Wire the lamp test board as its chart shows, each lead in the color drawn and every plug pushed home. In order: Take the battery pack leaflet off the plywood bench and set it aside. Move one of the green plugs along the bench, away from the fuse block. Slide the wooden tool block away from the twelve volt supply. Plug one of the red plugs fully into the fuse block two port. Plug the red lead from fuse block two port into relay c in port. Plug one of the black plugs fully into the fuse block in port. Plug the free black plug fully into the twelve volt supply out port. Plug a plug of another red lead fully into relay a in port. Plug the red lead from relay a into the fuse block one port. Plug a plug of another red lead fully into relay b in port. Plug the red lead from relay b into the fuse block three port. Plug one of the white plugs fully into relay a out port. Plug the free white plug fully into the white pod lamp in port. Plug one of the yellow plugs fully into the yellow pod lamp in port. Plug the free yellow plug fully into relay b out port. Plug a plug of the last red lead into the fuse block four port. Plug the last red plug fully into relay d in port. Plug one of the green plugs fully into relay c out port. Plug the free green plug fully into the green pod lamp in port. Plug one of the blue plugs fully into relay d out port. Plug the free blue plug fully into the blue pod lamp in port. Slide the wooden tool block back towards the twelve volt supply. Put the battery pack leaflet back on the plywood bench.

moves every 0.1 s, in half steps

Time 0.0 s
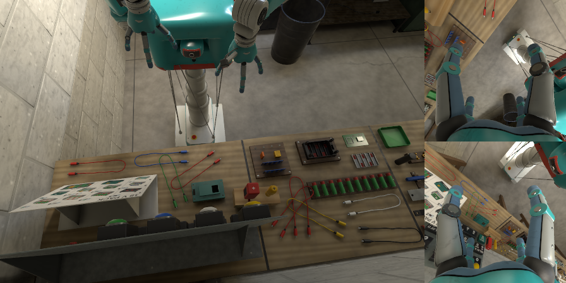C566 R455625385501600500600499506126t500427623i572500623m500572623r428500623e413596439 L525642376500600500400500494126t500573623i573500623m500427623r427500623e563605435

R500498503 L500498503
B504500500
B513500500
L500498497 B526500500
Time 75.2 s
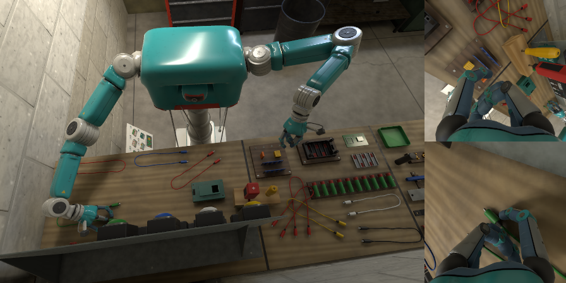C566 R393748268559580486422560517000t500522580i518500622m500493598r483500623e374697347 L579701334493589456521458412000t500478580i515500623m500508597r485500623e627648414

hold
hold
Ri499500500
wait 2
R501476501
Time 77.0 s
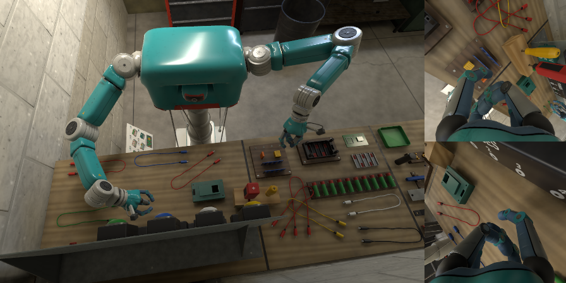C566 R444726282560580495421560506000t500522580i515500623m500493599r485500623e375695345 L579701334493589456521458412000t500478580i515500623m500508598r485500623e627648414

R606486520500494500500
R606486520500494500500
R606488520
R609492517500496500500
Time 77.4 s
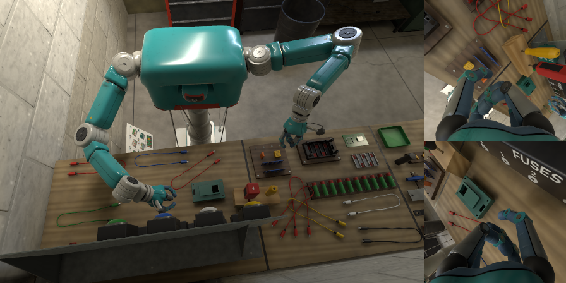C566 R464724285560580498420560503000t500522580i515500623m500493598r485500623e387695339 L579701334493589456521458412000t500478580i515500623m500508598r485500623e627648414

R609498514500496500500
R606504511
R608510510499498499500e588508485
R602516507
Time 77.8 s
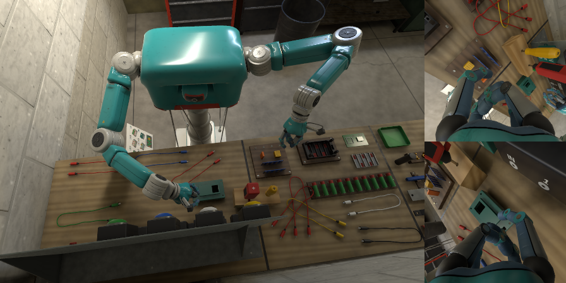C566 R487725288560580499420560502000t500522580i515500623m500493599r485500623e404695335 L579701334493589456521458412000t500478580i515500623m500507598r485500623e627648414

R596520504
R585520502499500501500
R575518503
R557512502
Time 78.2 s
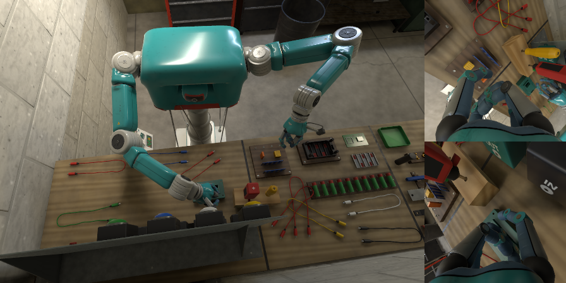C566 R508729289560580500420560501000t500522580i515500623m500493598r485500623e421695334 L579701334493589456521458412000t500478580i515500623m500508597r485500623e627648414

R535506501
R517502500
R507498501
hold
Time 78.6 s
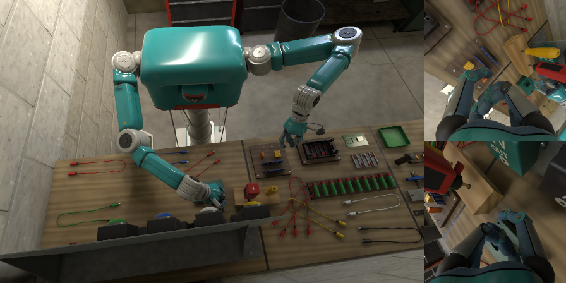C566 R514731288560580499420560501000t500522580i515500623m500493598r485500623e427694335 L579701334493589456521458412000t500478580i515500623m500507598r485500623e627648414

hold
hold
hold
hold
R509508503500502494500
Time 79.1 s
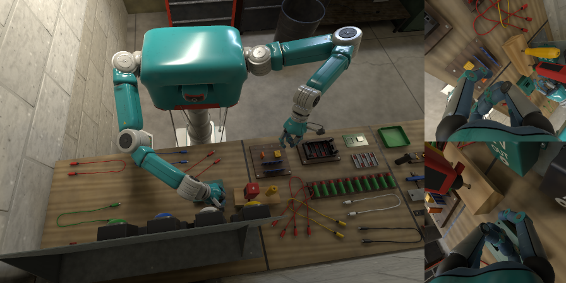C566 R515731289560580499420560501000t500522580i515500623m500493598r485500623e427694335 L579701334493589456521458412000t500478580i515500623m500508597r485500623e627648414

R517518503501502487500
R523526503501502484500
R524528504500502486500
R521526504
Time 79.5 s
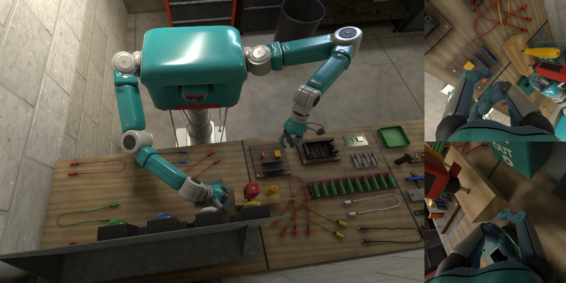C566 R519737289568574499426568503000t500522580i515500623m500493598r485500623e428699337 L579701334493589456521458412000t500478580i515500623m500507598r485500623e627648414

R516520504
R509510503
R503502503
hold
hold
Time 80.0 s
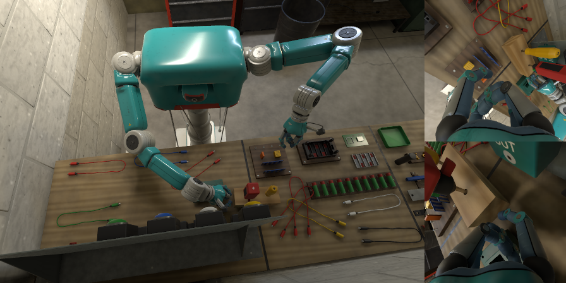C566 R521740289568573498427568503000t500522580i515500623m500493598r485500623e430700338 L579701334493589456521458412000t500478580i515500623m500508597r485500623e627648414

hold
R504498501
R510498501499500499500
R511496503
R511496503
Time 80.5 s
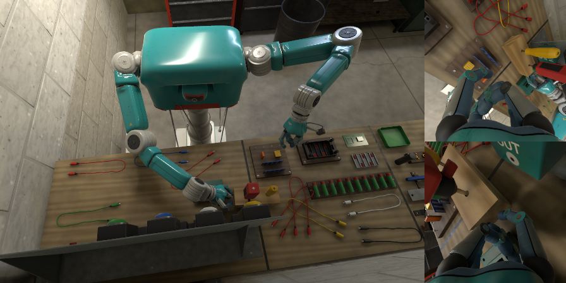C566 R523740289569573498427569502000t500522580i515500623m500493598r485500623e432700338 L579701334493589456521458412000t500478580i515500623m500507598r485500623e627648414

R510496501
R513496501
R516496501
R516496504r500500501
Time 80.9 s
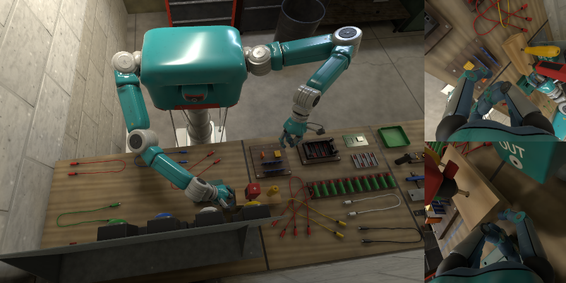C566 R525740289568573498427568502000t500522580i515500623m500493599r485500623e434700338 L579701334493589456521458412000t500478580i515500623m500508598r485500623e627648414

R516496504r499500501
R514496503
R514496503r497500502
R516496504r496500502
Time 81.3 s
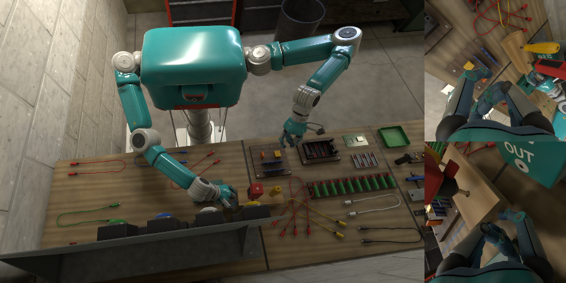C566 R527740289568573498427568502000t500522580i515500623m500493598r486500623e437699339 L579701334493589456521458412000t500478580i515500623m500508597r485500623e627648414

R516496504
R514496503r495500501
R514496503
R514496505r496500500
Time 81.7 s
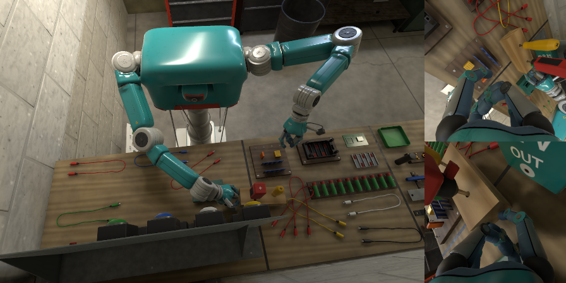C566 R530740290568573498427568502000t500522580i515500623m500493599r484500623e440698340 L579701334493589456521458412000t500478580i515500623m500507598r485500623e627648414

R514496505r497500500
R514496503r499500500
R516496504r501500501
R516494504r503500501
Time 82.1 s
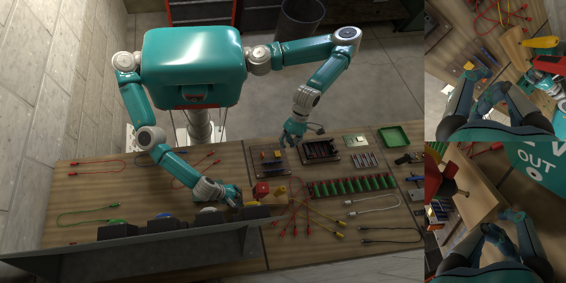C566 R532740290568573498427568502000t500522580i515500623m500493598r483500623e443697340 L579701334493589456521458412000t500478580i515500623m500508597r485500623e627648414

R514494503r504500501
R513496501r505500500
R509496503
Rr503500499
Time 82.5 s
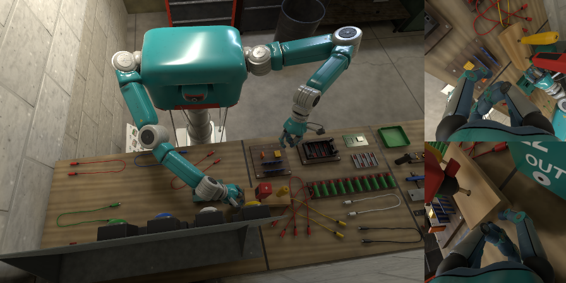C566 R534740290568573498427568502000t500522580i515500623m500493598r487500624e446696341 L579701334493589456521458412000t500478580i515500623m500507598r485500623e627648414

Rr499500498
Rr496500498
Rr496500500
Rm500492497
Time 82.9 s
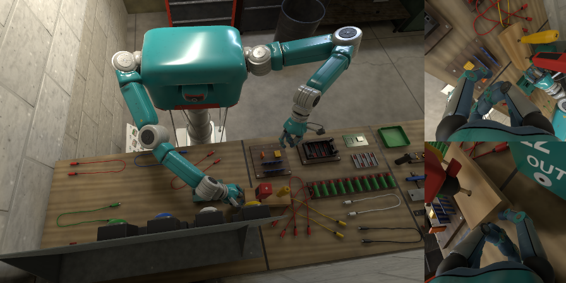C566 R535740290569573498427569502000t500522580i515500623m500493599r487500622e446696341 L579701334493589456521458412000t500478580i515500623m500508598r485500623e627648414

Rm500490489
hold
Rr500500501
hold
Rr500500501
R501498501
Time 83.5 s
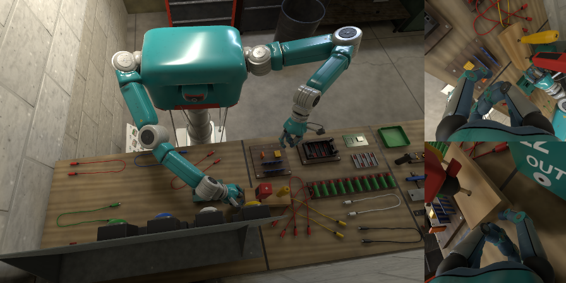C566 R534740290569573498427569502000t500522580i515500623m500493599r485500623e445696341 L579701334493589456521458412000t500478580i515500623m500507598r485500623e627648414

hold
Rr499500501
hold
Rr498500500
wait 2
Rr497500500
R499496501
R482490502
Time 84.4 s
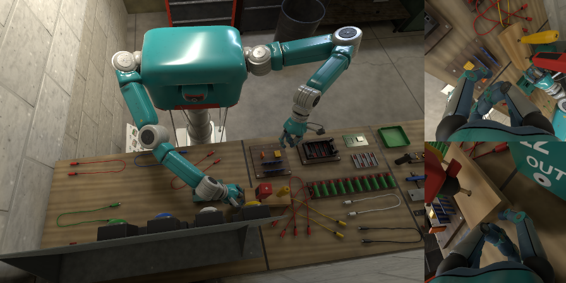C566 R534739290569573498427569502000t500522580i515500623m500493598r483500623e446696341 L579701334493589456521458412000t500478580i515500623m500507598r485500623e627648414

R459482502r499500501
R438468512r501500500
R428454528r502500500
R431450550499494501500e399514486
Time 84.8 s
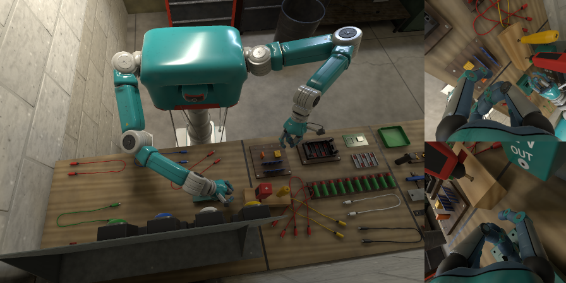C566 R521732294568573498427568502000t500522580i515500623m500493599r484500623e428699337 L579701334493589456521458412000t500478580i515500623m500508598r485500623e627648414

R441452569500486503500e416510494
R457468584500476503500r501500500
R473488591500466506500
R483502592500462506500
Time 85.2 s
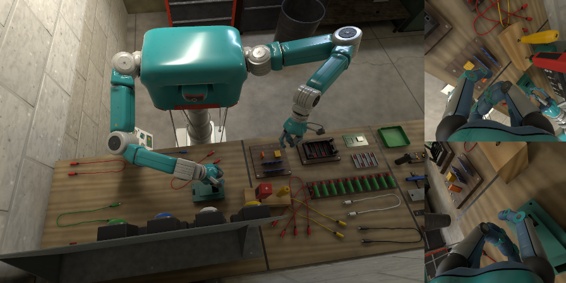C566 R513727312565575510426566487000t500522580i515500623m500493598r485500623e414701336 L579701334493589456521458412000t500478580i515500623m500508597r485500623e627648414

R484504591499462507500
R483504586499462507500
R477506578500462506500
R464512557500462506500
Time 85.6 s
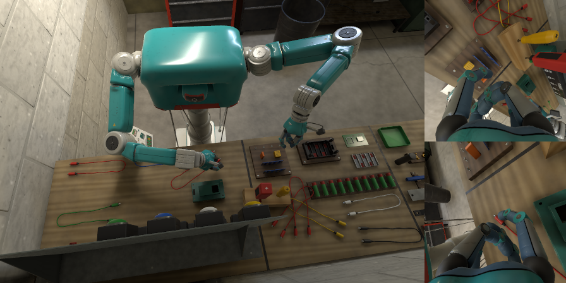C566 R509729328558578524429563469000t500522580i515500623m500493599r485500623e410702337 L579701334493589456521458412000t500478580i515500623m500507598r485500623e627648414

R455518537497464506500
R468536516499472504500
R489556503500482503500
R504554499
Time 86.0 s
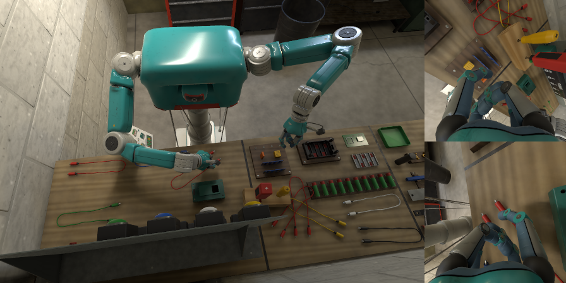C566 R502739332549580535435560453000t500522580i515500623m500493599r485500623e408705338 L579701334493589456521458412000t500478580i515500623m500508597r485500623e627648414

R507534496499498501500
R506518497
R503506500
hold
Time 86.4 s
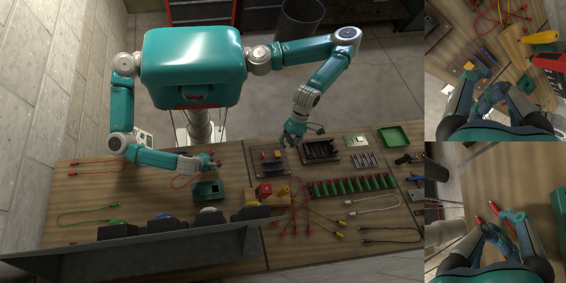C566 R503743332549580535435560453000t500522580i515500623m500493598r485500623e410707339 L579701334493589456521458412000t500478580i515500623m500507598r485500623e627648414

R500498500
R500498500
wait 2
R501498501
R504502504
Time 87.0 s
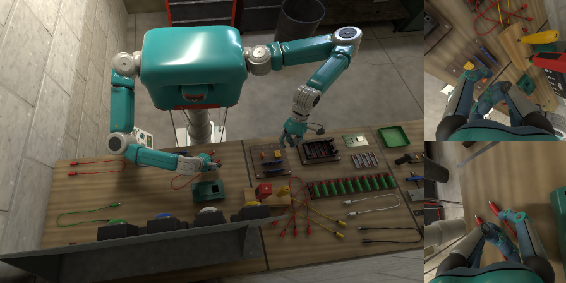C566 R504743332549580535435560453000t500522580i515500623m500493599r485500623e410707339 L579701334493589456521458412000t500478580i515500623m500508597r485500623e627648414

R507504504500498500500
R509504503
R509504503
R507504504500498500500
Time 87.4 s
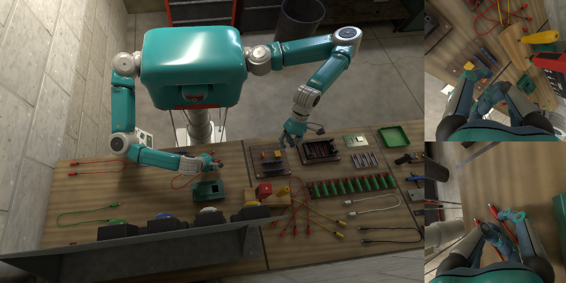C566 R505744332548580535435560452000t500522580i515500623m500493598r485500623e412707339 L579701334493589456521458412000t500478580i515500623m500507598r485500623e627648414

R507504504
R509504503
R509504503500498500500
R509504503
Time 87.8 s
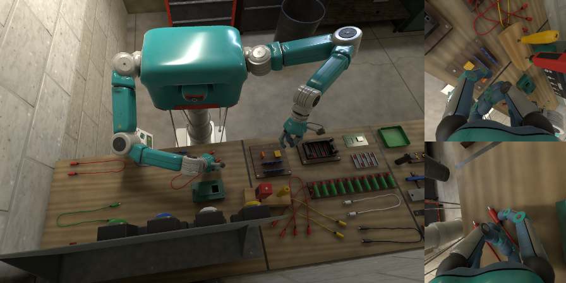C566 R507746333548580536436560452000t500522580i515500623m500493599r485500623e414708339 L579701334493589456521458412000t500478580i515500623m500508598r485500623e627648414

R507506504
R506506503
R504506501
R503508503
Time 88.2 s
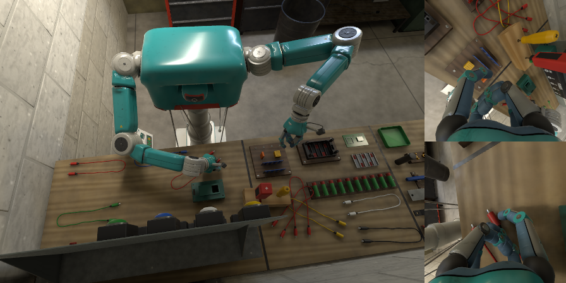C566 R508748333548580536436560452000t500522580i515500623m500493598r485500623e415709339 L579701334493589456521458412000t500478580i515500623m500508597r485500623e627648414

R501508501
R501508501
R499498501
R499498501500500500500i500500501
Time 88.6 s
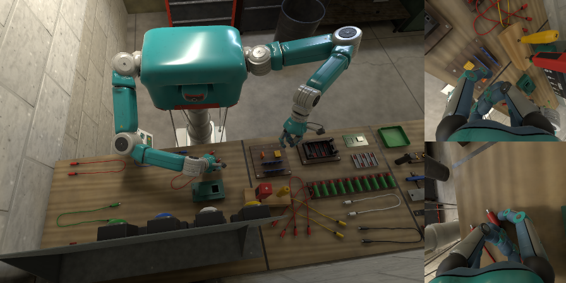C566 R508748333548580536436560452000t500522580i515500623m500493599r485500623e415709340 L579701334493589456521458412000t500478580i515500623m500507598r485500623e627648414

Rr500500501
hold
R501498501i501500501
hold
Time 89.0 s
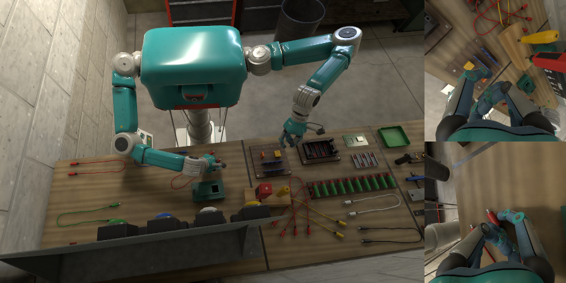C566 R508748333548580537436560452000t500522580i514500623m500493599r485500624e415709340 L579701334493589456521458412000t500478580i515500623m500508597r485500623e627648414

Ri491500499r509500499
Ri484500493r516500493
Ri486500493
Ri489501494r512501493
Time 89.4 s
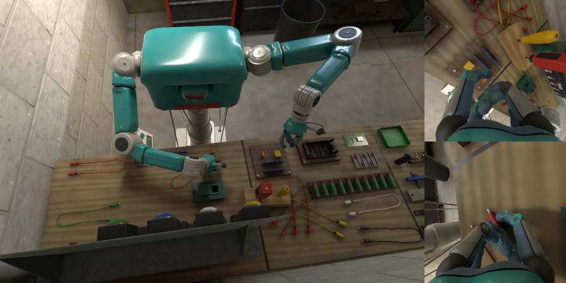C566 R509748333548580537436560452000t500522580i511500623m500493598r489500624e415709340 L579701334493589456521458412000t500478580i515500623m500508598r485500623e627648414

Ri489501494r512501494
Rr511501494
Rr511501494
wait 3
R499476501
R497454500500502500500
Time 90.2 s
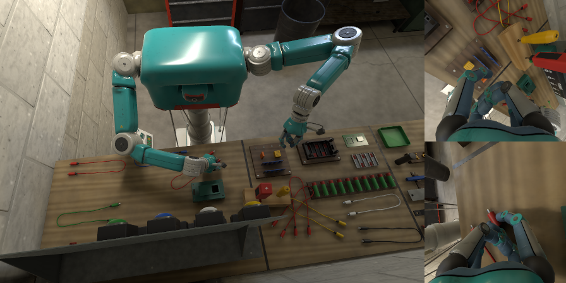C566 R508747333548580537436560452000t500522580i511500623m500493598r489500623e415708339 L579701334493589456521458412000t500478580i515500623m500508597r485500623e627648414

R493444499501512499500
R484448499503524500500
R479456496504532501500
R477466495504534501500
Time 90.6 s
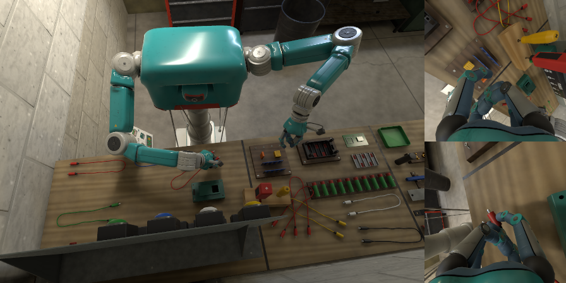C566 R506737332552579532431561460000t500522580i511500623m500493599r489500623e409705338 L579701334493589456521458412000t500478580i515500623m500507598r485500623e627648414

R477472495504536501500
R477472497504536499500
R476472496506536500500
R476472496504536501500
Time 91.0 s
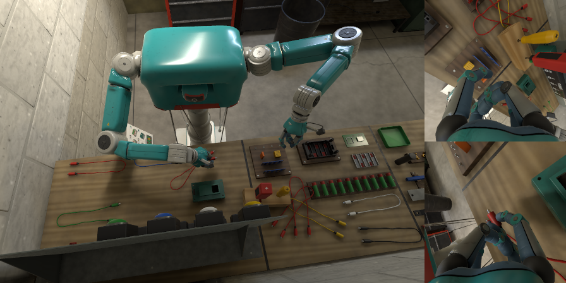C566 R501731331559579518423562485000t500522580i511500623m500493599r489500623e401704339 L579701334493589456521458412000t500478580i515500623m500508598r485500623e627648414

R477472495504538501500
R479472496504536501500
R477474495504536501500
R477476492503536500500
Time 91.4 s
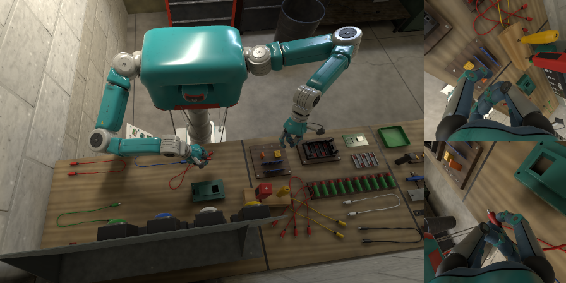C566 R497726329561579506421561505000t500522580i511500623m500492598r489500623e394701339 L579701334493589456521458412000t500478580i515500623m500508598r485500623e627648414

R477480489504536499500
R474484486504536499500
R474490483504538499500
R476494482504538499500
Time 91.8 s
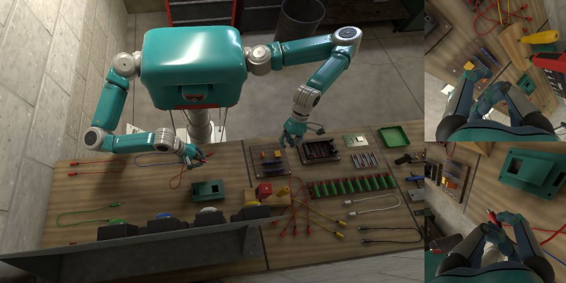C566 R491723326561578492426561528000t500522580i511500623m500493599r489500623e389701341 L579701334493589456521458412000t500478580i515500623m500507598r485500623e627648414

R474496481504536499500
R473498476503536497500
R474500475503536497500
R476500476503536497500
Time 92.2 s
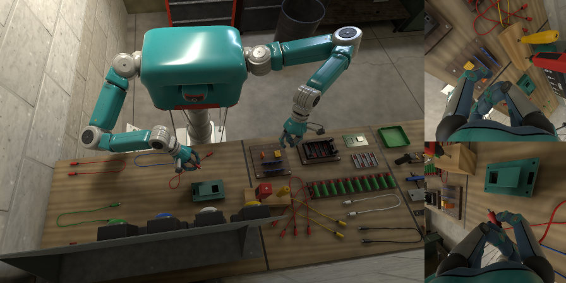C566 R485723320558578476440561551000t500522580i511500623m500493598r489500623e386703343 L579701334493589456521458412000t500478580i515500623m500508597r485500623e627648414

R476500476503536497500
R474500478503536497500
R473500476503536497500
R474500475501536496500
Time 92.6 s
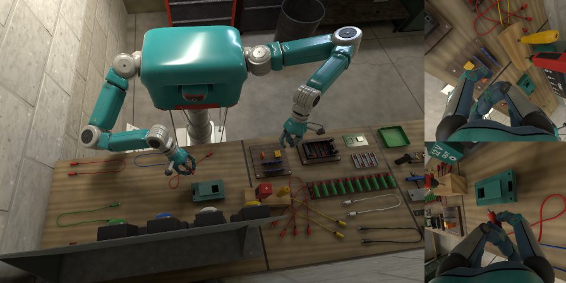C566 R479723314551577463457561567000t500522580i511500623m500493599r489500623e384704344 L579701334493589456521458412000t500478580i515500623m500507598r485500623e627648414

R474500475501536496500
R476500476503536497500
R476500476503538497500
R476500476503536497500
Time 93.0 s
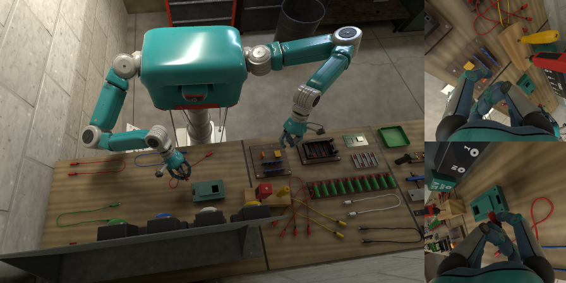C566 R474724309543577453476560576000t500522580i511500623m500493599r489500623e384707345 L579701334493589456521458412000t500478580i515500623m500508598r485500623e627648414

R476502473503536497500
R477504466503534497500
R480518444501530499500
R484534422501522499500
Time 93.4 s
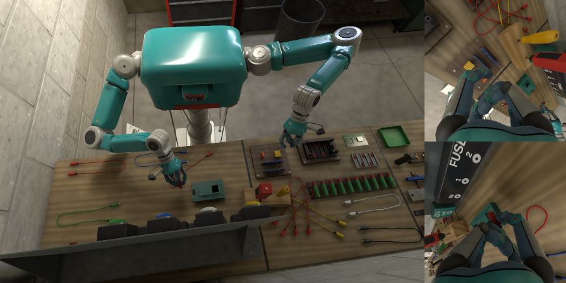C566 R469726300530577444500559581000t500522580i511500623m500493598r489500623e386708345 L579701334493589456521458412000t500478580i515500623m500508598r485500623e627648414

R489542411
R496540410500502500500
R503526417
R506510428
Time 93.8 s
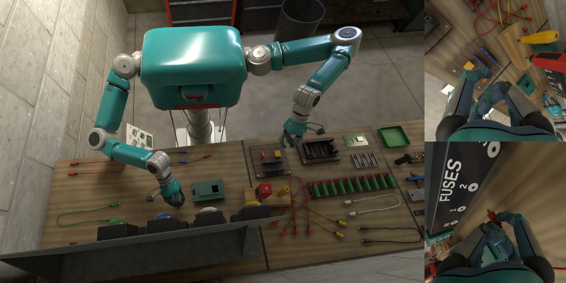C566 R467734282527578443504558581000t500522580i511500623m500493599r489500623e390709344 L579701334493589456521458412000t500478580i515500623m500507598r485500623e627648414

R506500448
R504498467
R503496483
hold
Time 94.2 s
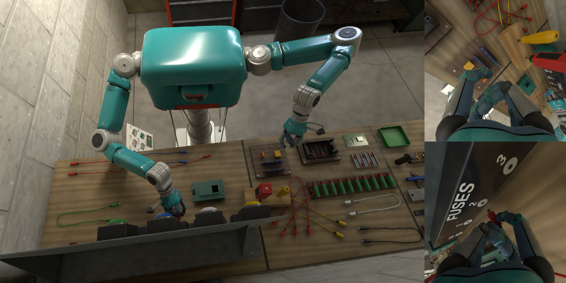C566 R468735272528578443504558581000t500522580i511500623m500493598r489500623e394707342 L579701334493589456521458412000t500478580i515500623m500508597r485500623e627648414

R500496500
hold
hold
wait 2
Rr516500490
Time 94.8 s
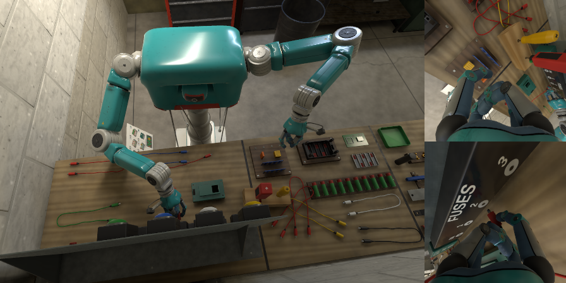C566 R468735272528577443504558581000t500522580i511500623m500493599r489500623e394707341 L579701334493589456521458412000t500478580i515500623m500508598r485500623e627648414

Rr517500490
Rr516500490
Rr515500491
Ri487500493
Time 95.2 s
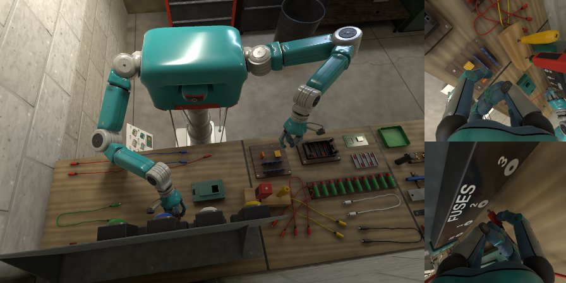C566 R468735272528577443504558581000t500522580i512500624m500492598r490500622e394707341 L579701334493589456521458412000t500478580i515500623m500508598r485500623e627648414

Rr514500492
hold
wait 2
R500496497
R503496494501502501500
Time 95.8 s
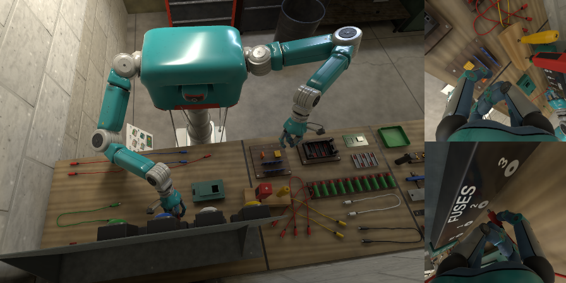C566 R468735271528577443504558581000t500522580i512500624m500493599r490500622e394707341 L579701334493589456521458412000t500478580i515500623m500508598r485500623e627648414

R503494494503502500500
R503494494503502500500
R501494493503502500500
R501496493
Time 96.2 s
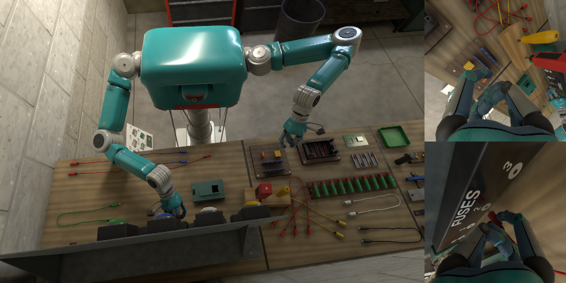C566 R469734269526579444505556582000t500522580i512500624m500493598r490500622e396705340 L579701334493589456521458412000t500478580i515500623m500508597r485500623e627648414

R501496493501500501500
R501496493
R500498494
R499498496
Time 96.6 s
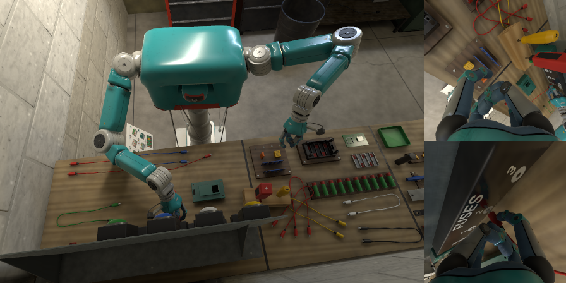C566 R469735268526579445504556583000t500522580i512500624m500493599r490500622e397705340 L579701334493589456521458412000t500478580i515500623m500507598r485500623e627648414

R500496497
hold
hold
hold
R499498499
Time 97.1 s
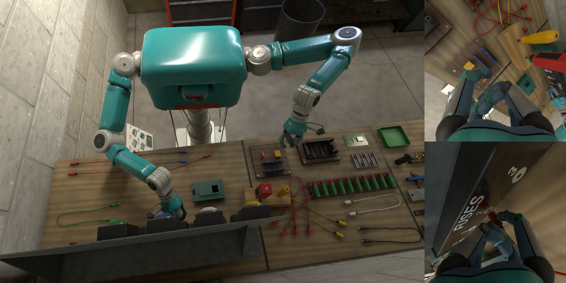C566 R469734268526579445504556583000t500522580i512500623m500493599r490500622e398705340 L579701334493589456521458412000t500478580i515500623m500508597r485500623e627648414

R499498496501500496500
R497498492501502487500
R496498493503502477500
R494500494504500470500
